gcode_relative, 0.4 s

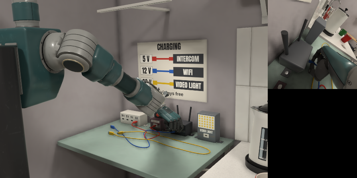R 615 -320 19, 9 -7 -99, -35 -94 4, 0, tips 18 36 106, 19 54 108, 7 45 63, -10 43 56, -22 42 51. Base. Camera -595 -589 455, 92 36 -17, 35 -93 -5

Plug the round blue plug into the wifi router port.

G91 G1 X2.8 Y-1.0 Z0.2 A0.0 B0.0 C0.0 S0.3
